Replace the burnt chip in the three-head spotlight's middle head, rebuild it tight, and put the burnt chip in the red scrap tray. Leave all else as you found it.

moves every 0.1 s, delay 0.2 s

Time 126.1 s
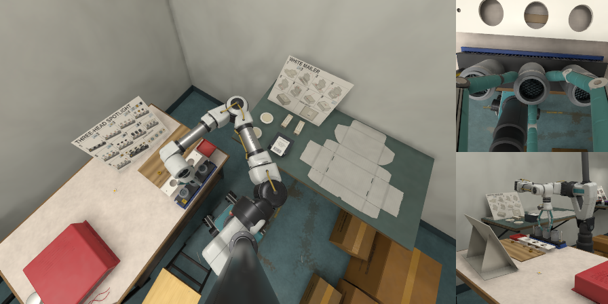C569 R449721291500600500586500551049t500469699i526515699m472517699e509645356

R501499498501432500500e502503501
R501499499501429500500i475484491
R501499499500428500500
R501499499500428500500
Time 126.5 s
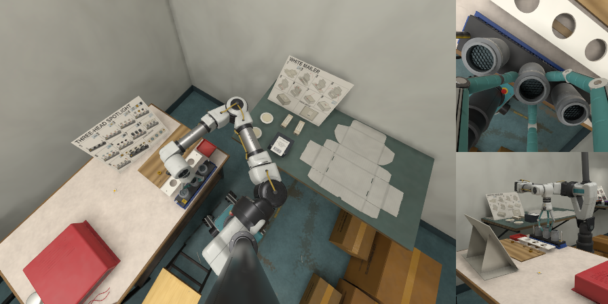C569 R449721291500600500537500593049t500469699i526515699m473517699e509646356

R500499499500428500500
R500499499500428500500e502502501
R500499500500427500500
R500498500500427500500
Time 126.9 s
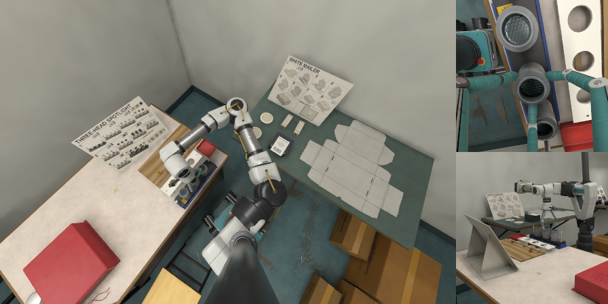C569 R449721291500600500462500592049t500469699i526515699m473517699e509647356

R500498500501428500500
R500499500501428500500
R500499499500428500500e502502501
R500498499500425500500
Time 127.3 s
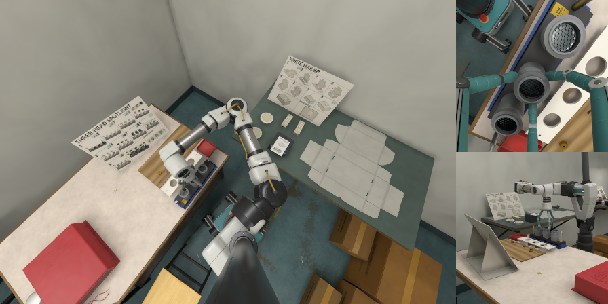C569 R449721291500600500408500539049t500469699i526515699m473517699e509648356

R500496499500426500500
R500496499501444500500
R500497499501467500500
Ri474485491m525483491
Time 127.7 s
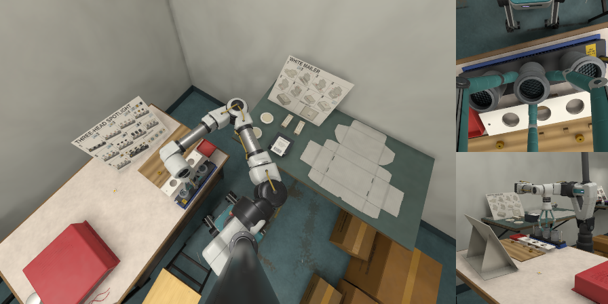C569 R449720291500600500406500465049t500469699i526515699m473517699e509648356

hold
hold
hold
R500485499
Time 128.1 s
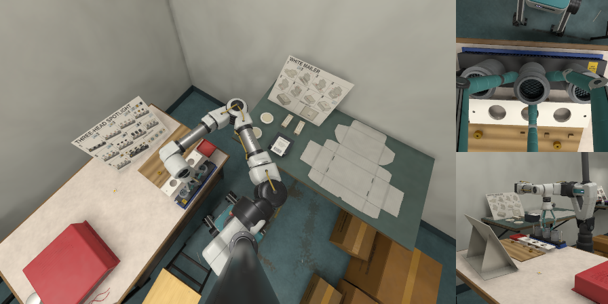C569 R449720291500600500411500454049t500469699i526515699m473517699e509648356

R500471499
R500454499
R499444500500501500500e504471498
R493443509500507500500e508470499
R485450523500514500500e511474500
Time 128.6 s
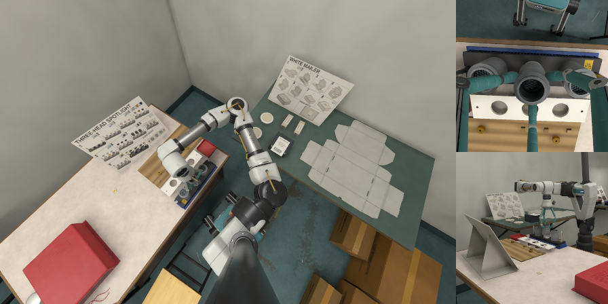C569 R449712291500600500411500454049t500469699i526515699m473517699e509643356

R475469541500524500500e513487502
R466490556500531500500e513498504
R461508565500536500500
R459520569500538500500
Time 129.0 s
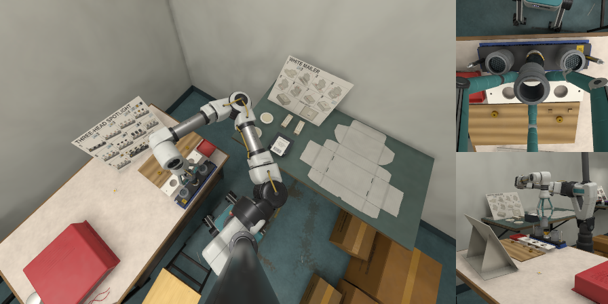C569 R444698299500600500405500468049t500469699i526515699m473517699e512637356

R460528568501539500500
R461535566501539500500
R463543561501538501500
R467550555501537501500
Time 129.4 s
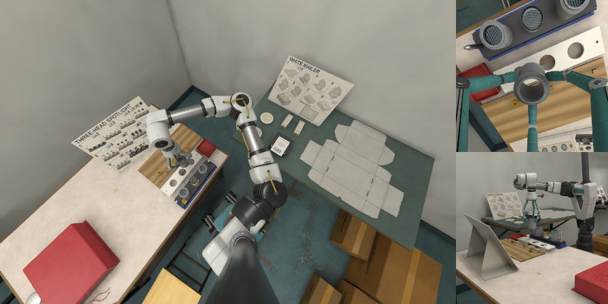C569 R432704320501600499400501509049t500469699i526515699m473517699e512641356

R476554540501532501500
R485553525502525501500e493523499
R493544511502515501500
R497532503
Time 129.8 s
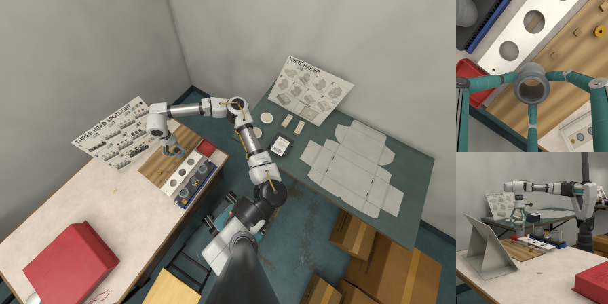C569 R422719337500600499411501545049t500469699i526515699m473517699e509649356

R499518500
R500509499500501500500t500515497i481488494m520487494
Rt500505499i493496498m507496498
Rt500499500i501500500m499500500
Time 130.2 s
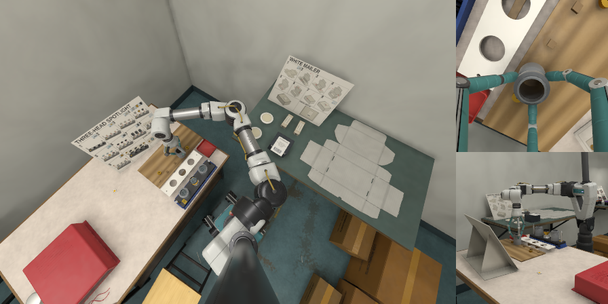C569 R421730339500600500415500553049t500469699i526515699m473517699e508652356

Rt500499500i501501500m499501500
Rt500498500i501501500m499501500
Rt500498500i501501500m498501500
Rt500494500i506503500m495502500
Rt500494500i507504500m494502500
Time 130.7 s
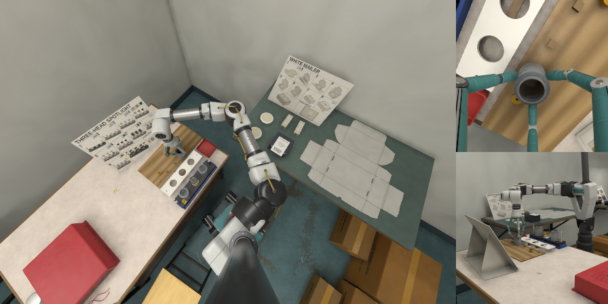C569 R421730339500600500416500554055t500466699i528517699m470519699e508652356

Rm496501500
Rt500498500
hold
hold
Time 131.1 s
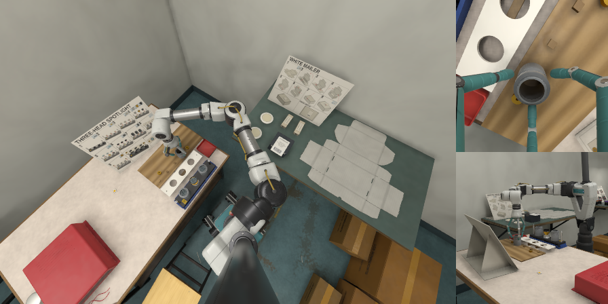C569 R421730339500600500416500554067t500460699i535520699m465520699e508652356

R500487499
R500474498
R503458493
R508450485t500502500i498499500m502499500
R518453468500501500500i497498500m503498500
R528461452500502500500t500509499i488493498m512493498
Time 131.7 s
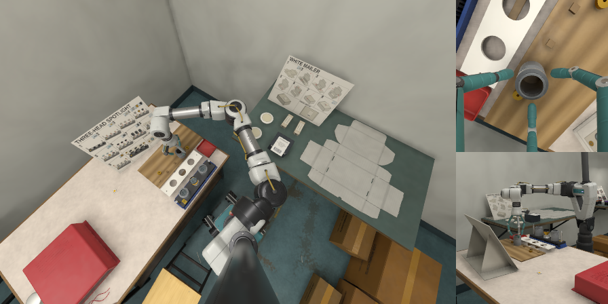C569 R421723338500600500416500554067t500460699i535520699m465520699e509648356

R536473438t500500501i499500500m501500500e514485503
R541481431500502500500t500508499i490494498m509494498
R542488428500502499500t500497501i504502501m496502501
R543494427499503499500
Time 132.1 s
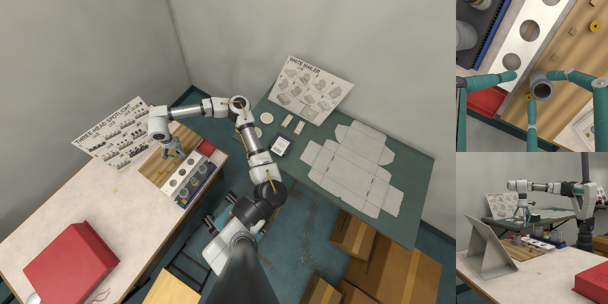C569 R429711325499600500417499555055t500465699i529517699m472517698e513642357

R541500430
R538505435499502499500
R530510448499502499500e491501497
R521513463
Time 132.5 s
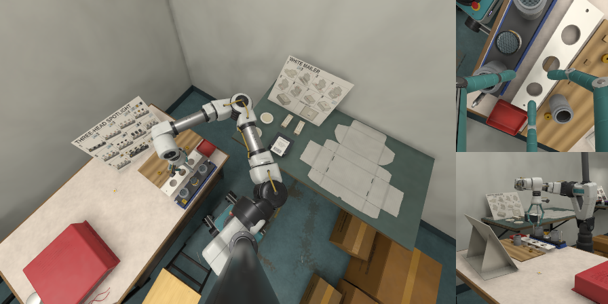C569 R442710303499600500418499557058t500464700i531518699m469517699e512641356

R512511479
hold
hold
R501500498500500500500
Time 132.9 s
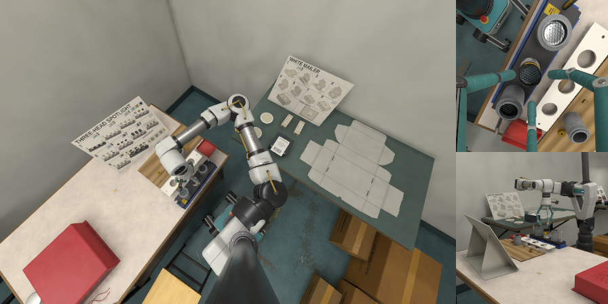C569 R449713292500600500419500559059t500464700i531518699m469518699e509641356

hold
hold
R500507499
R500516499
R500526499
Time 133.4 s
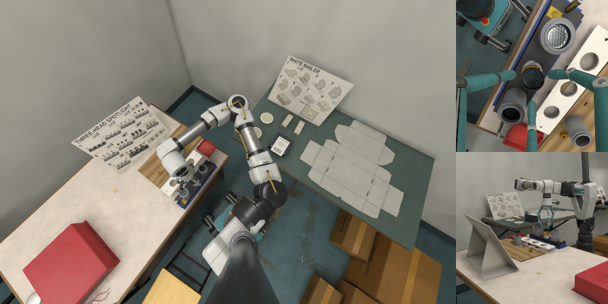C569 R449714291500600500419500559059t500464700i531518699m469518699e509642356

R500531499
R500532499
R500531499
R500526499
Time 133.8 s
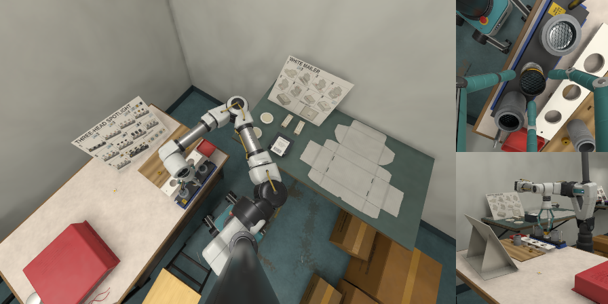C569 R449721291500600500419500559059t500464700i531518699m469518699e509647356

R500519498
R499512498
hold
R500502499
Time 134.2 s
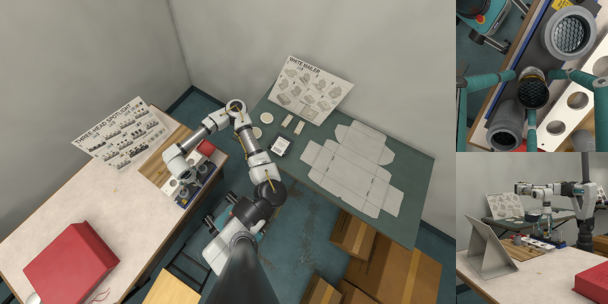C569 R449730291500600500419500559059t500464700i531518699m469518699e509651356

Rt500503500i498499501m502499501
Rt500505500i496498501m504498501
Rt500505500i496498500
Rt500505500i495497500m505497500
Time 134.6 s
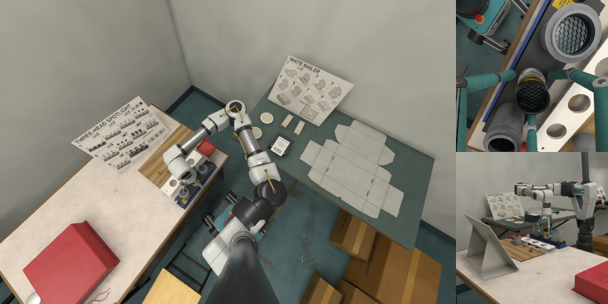C569 R449731291500600500419500559057t500465700i530517700m470517699e509651356

Rt500505499i494496498m506497498
Rt500502500i498499500m502499500
Rt500504499i495497499m506497499
Rt500510498i488493497m512493497
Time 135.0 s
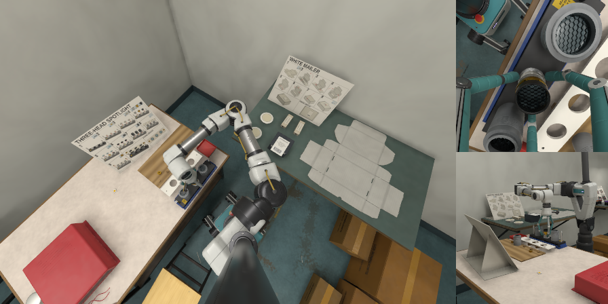C569 R449731291500600500419500559042t500472699i524514699m477514699e509651356

Rt500517495i480488493m520488493
Rt500518495i478487492m521488492
Ri479487493m520488493
R500497498
R500496498m518487494
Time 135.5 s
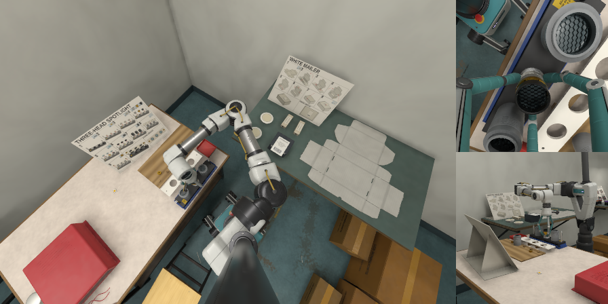C569 R449731291500600500419500559037t500474699i521513699m480513698e509651356

R500495498
R500494498
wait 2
R500498499i481485493m519488493
hold
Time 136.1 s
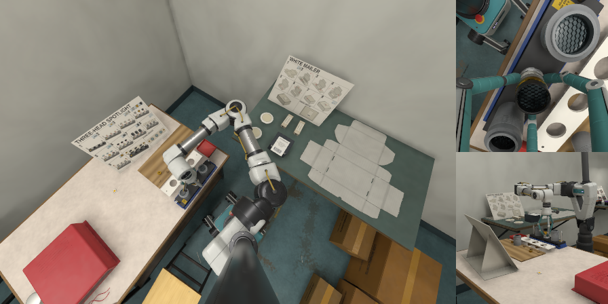C569 R449729291500600500419500559037t500474699i521514699m480512699e509651356

hold
hold
R500488499
R500475499
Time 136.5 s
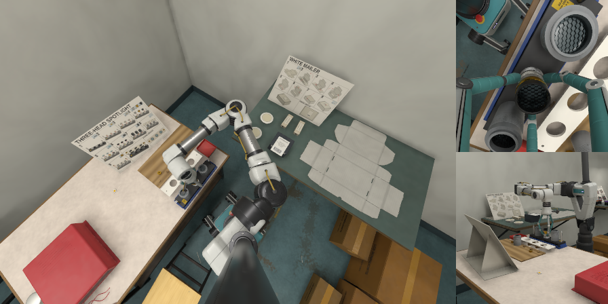C569 R449729291500600500419500559037t500474699i521513699m480512699e509651356

R500459499e505476500
R498449499
R490448505i481484492
R478455512
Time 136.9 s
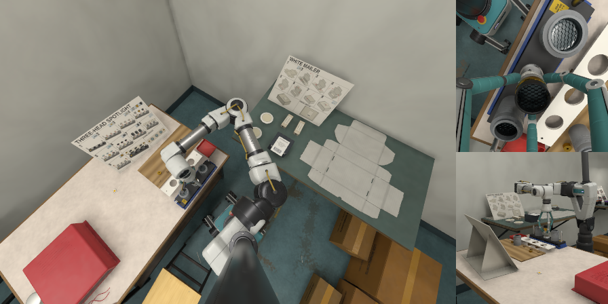C569 R449720292500600500419500559037t500474699i521513699m480512699e509645356

R461472522
R447491530
R438506536
R434516538
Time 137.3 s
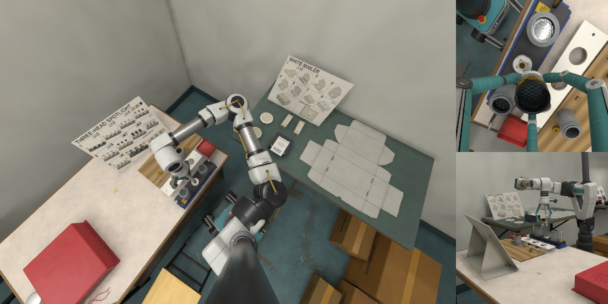C569 R439709297500600499419500559037t500474699i522512699m480512699e506640355

R434521538
R435526538e468513486
R436530538
R438534537
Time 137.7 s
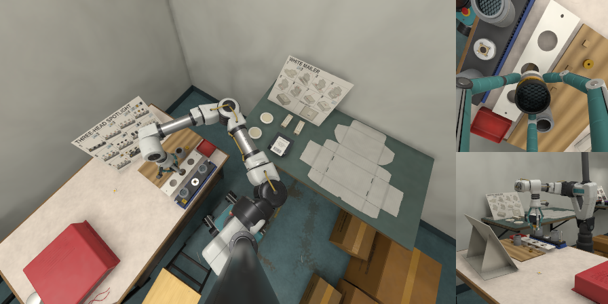C569 R419715309501600499419501559037t500474699i522512699m480512699e497645351

R442540534
R448545531
R462547522
R476545514
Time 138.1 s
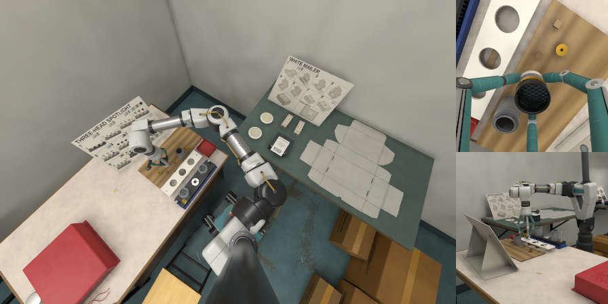C569 R401727321501600499419502559037t500474699i522512699m480512699e486650345

R489538506
R496528501
R498516500
Rt500512497i486488495m513490495
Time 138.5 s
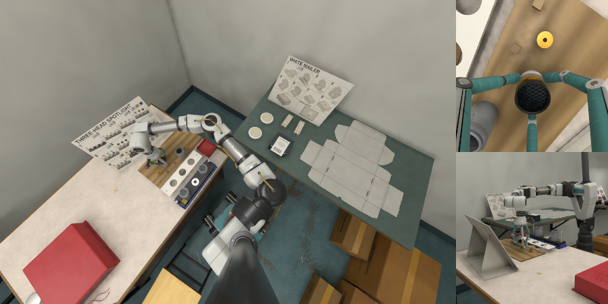C569 R395739324500600499419501559037t500474699i522512699m480512699e482657342

R500502499t500504499i495496499m505497499
Rt500499500i501500500m499500500
Rt500499500i501501500m499501500
Rt500499500i501501500m499501500
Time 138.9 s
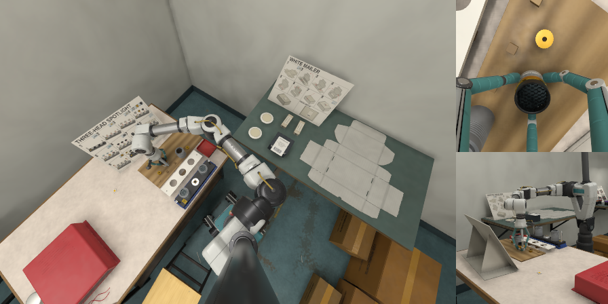C569 R395742325500600500419500559039t500472699i523513699m479512699e482658342

Rt500498500i501501500m498501500
Rt500494500i506503500m494504500
Rt500492500i507504500m491505500
Rt500495500
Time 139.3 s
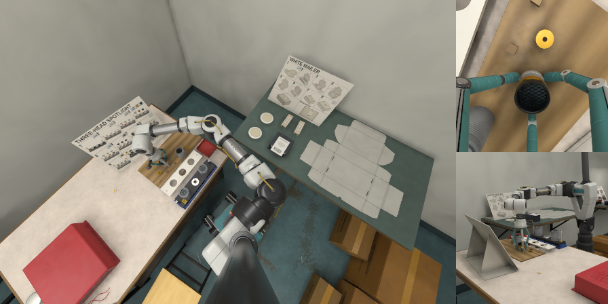C569 R395742325500600500419500559046t500469699i525515699m476514699e482658342

Ri503502500
Rt500500501
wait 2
R500488498
R500475498
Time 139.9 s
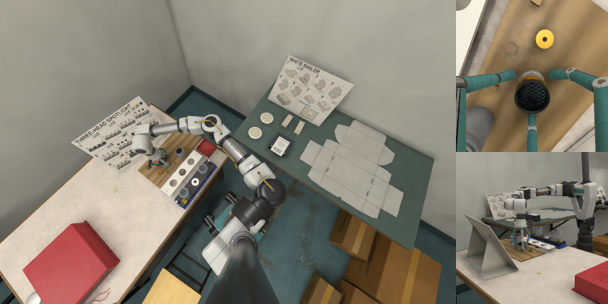C569 R395742325500600500419500559059t500464700i531518699m469518699e482658342

R500459499
R502448498
R510445493
R521446486500500499500t500503500i498499500m502499500
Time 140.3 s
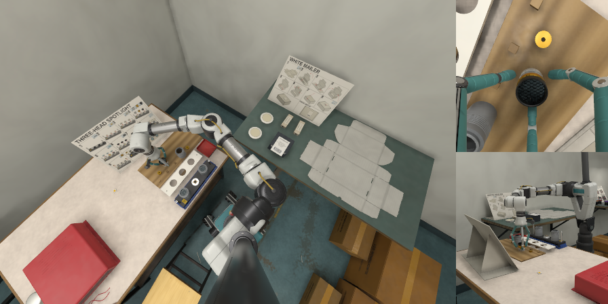C569 R395734324500600500419500559059t500464700i531518699m469518699e482654342

R537454476t500509500i493496500m507496500
R550463469t500513500i490494500m510494500
R560471463499500498500t500513500i490494500m510494500
R564477460t500506500i496497500m508495500
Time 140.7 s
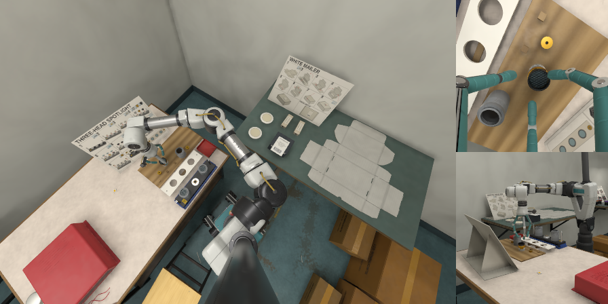C569 R401719320500600500419500559049t500470700i527516699m473516699e489646346

R566481459t500504500i496498500m503498500e535489517
R567485458499500498500i498499500
R568488458498500497500t500507498i492496498m505497498
R568492458t500500499i499499500m501499500
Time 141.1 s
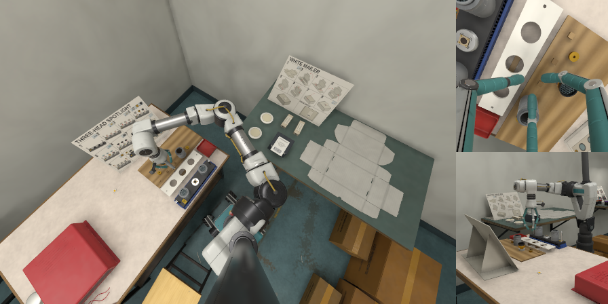C569 R421711309500600500419500559030t500480700i519511699m482511699e500642352

R566501459t500499500i499500500
R560512462i502501501e522506509
R543531472499500498500m500500501e514516507
R525547484e508524505
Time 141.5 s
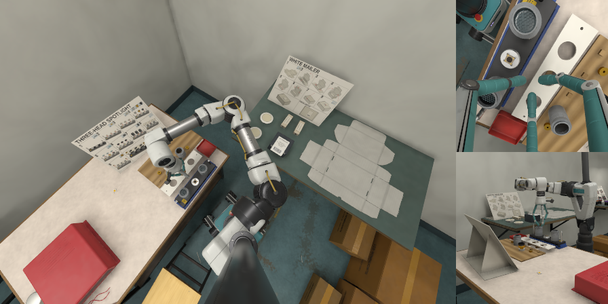C569 R441710296502600499419502559025t500481699i516510699m483510699e507642355

R510550493
R503543497
R501527498
hold
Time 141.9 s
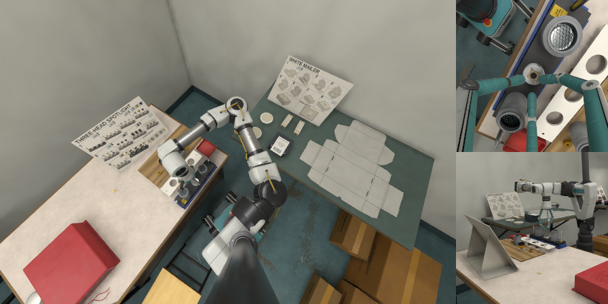C569 R450723291503600498419504559026t500481699i517510699m483510700e508648356

hold
hold
hold
R500499498
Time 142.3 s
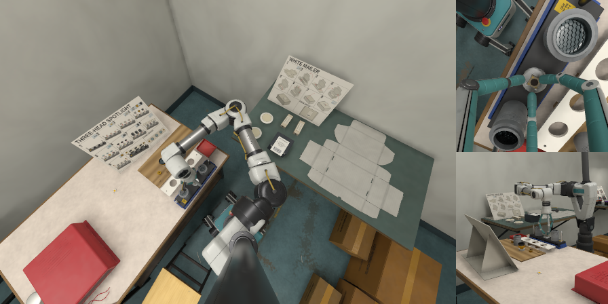C569 R450728291503600498419504559026t500481699i517510699m483510700e508651356

R500500498
R500503498
R499507498
R499509498
R499508498
hold
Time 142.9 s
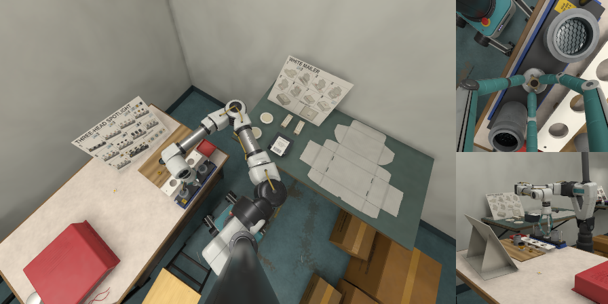C569 R449729291503600498419504559026t500481699i517510699m483510700e508652356

R500502499
hold
Rt500505500i496498500m505498500
Rm504498500
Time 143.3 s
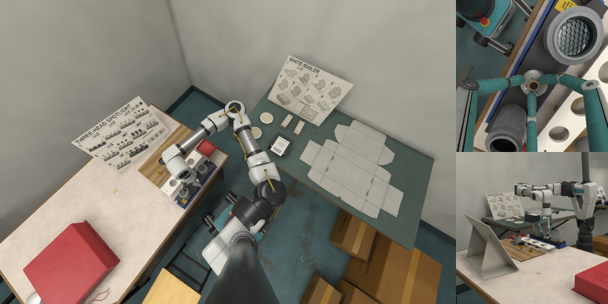C569 R449731291503600498419504559026t500481699i517510699m483509699e508652356

Rt500505500m504498500
Rt500505500i501501500m505498500
Rt500505500m505499500
Rt500505500m500502500
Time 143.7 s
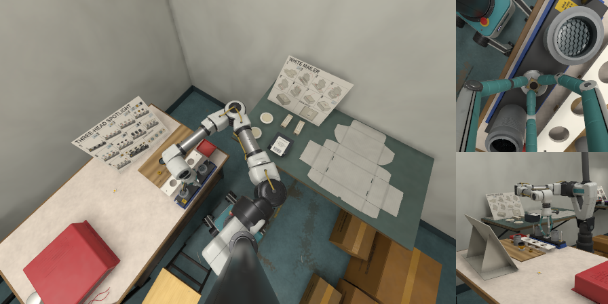C569 R449731291503600498419504559017t500487699i515508699m487506699e508652356

Rt500505500
Rt500502499i496498499m504498499
Rt500505497i491495497m511495496
Ri490495497
Rt500505498i494498499m511495497
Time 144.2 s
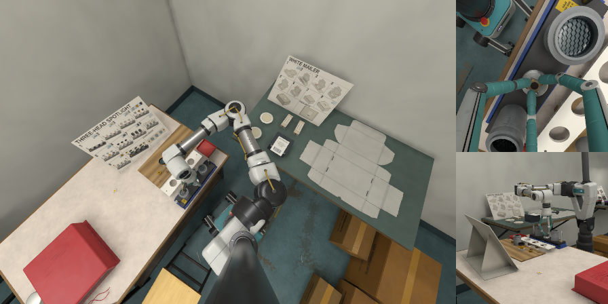C569 R449731291503600498419504559012t500492699i513507698m488506699e508652356

Ri494498499m509496498
Ri494498498
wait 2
R500495498
R500488498
R500474498
R500461498m508498497
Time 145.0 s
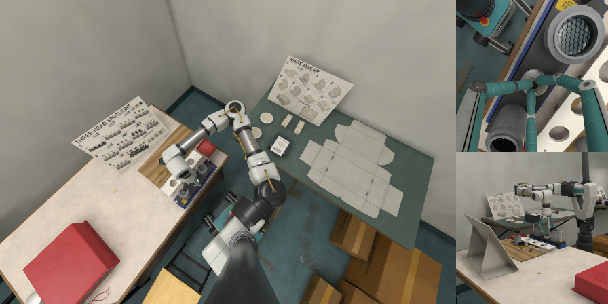C569 R449731291503600498419504559009t500495697i513506698m488504699e508652356

R500448499m509498497
R500450500e505474500
R500464500e506480501
hold
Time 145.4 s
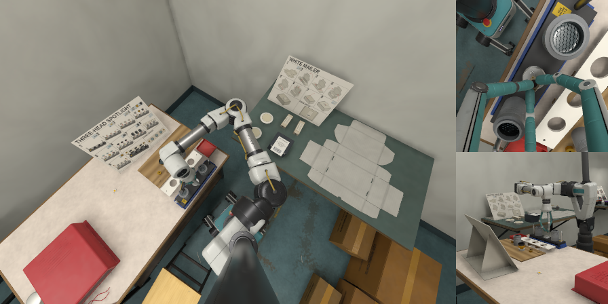C569 R449719291503600498419504559007t500496697i514505698m489502699e509645356

hold
hold
hold
hold
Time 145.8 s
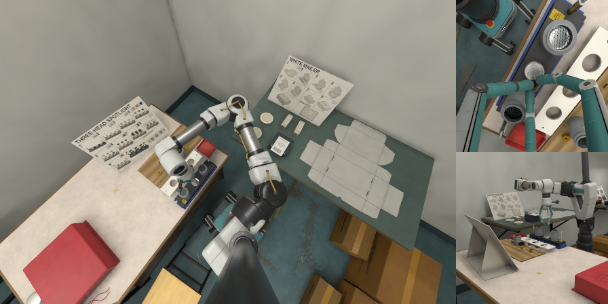C569 R450712291503600497419504559007t500496697i514505698m489502699e509642356

R500495499
R501490503
R505485521
R510483542
R514487561
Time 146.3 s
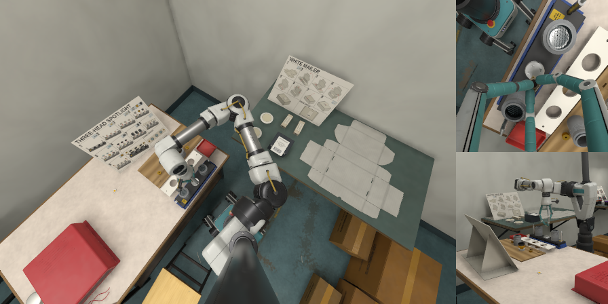C569 R450710292503600498419504559007t500496697i514505698m490502699e511641356

R516494570
R517502574e560508510
R516508574e556510507
R516512574e550510504
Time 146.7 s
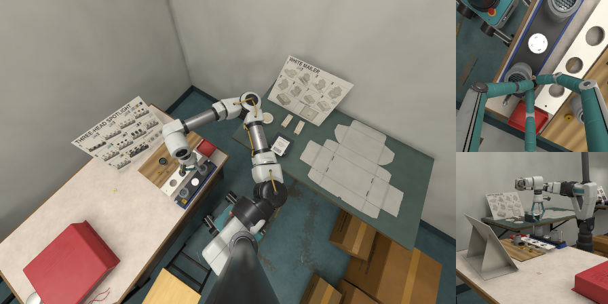C569 R454708312503600497419504559007t500496697i514505698m490502699e527643360

R516516572e545512502
R516522571e541514501
R515529567e535516500
R512541552e525518499
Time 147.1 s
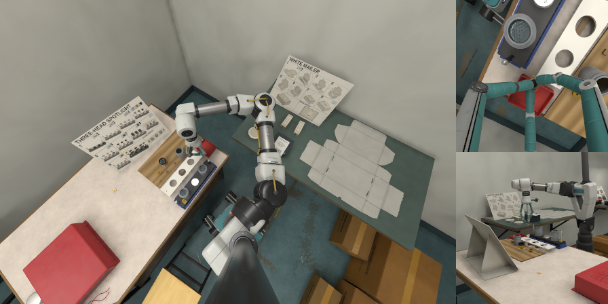C569 R459713335503600497419505559007t500496697i514505698m490502699e542646361

R508551536
R504551518
R502543507
R501528501
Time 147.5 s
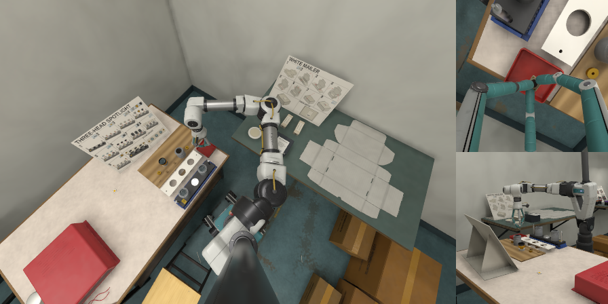C569 R461727350504600497419505559007t500496697i514506698m490502699e547652361

hold
hold
hold
hold
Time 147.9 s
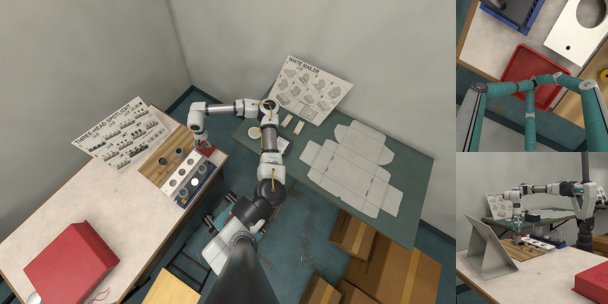C569 R462734350503600497419504559007t500496697i514506698m490502699e547655361

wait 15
R500506499
R500514499
R500520499
R499521499
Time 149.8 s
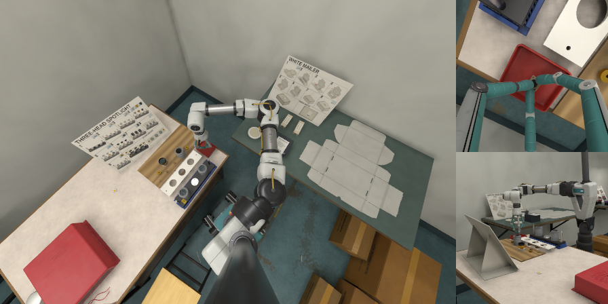C569 R462736350503600498419504559007t500496697i514506698m490502699e547656361

R499517499
R500513498
R500507499
R500503499
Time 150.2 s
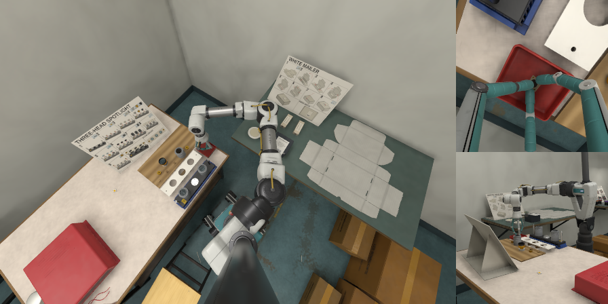C569 R462742350503600497419504559007t500496697i514506698m490502699e547658361

Rt500496501i495500499m505501499
Rt500490502i499502500m498505500
Rt500485502i502504501m494507501
Rt500486502i503504501m493508501
